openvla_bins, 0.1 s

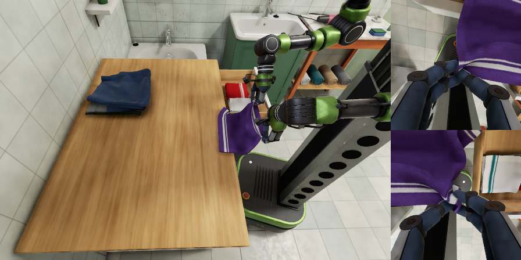R 273 -130 903, -4 62 78, -10 -78 62, 0, tips 0 -10 145, 12 4 146, -12 4 146. L 278 31 776, -4 62 79, -13 -78 61, 0, tips 0 6 144, 12 -3 146, -12 2 144. Base. Camera 1564, 3 -62 -78

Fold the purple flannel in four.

129 124 124 129 127 131 0 128 128 128 128 128 128 128 128 128 128 124 123 128 128 128 0 128 128 128 128 128 128 128 128 128 128 128 128
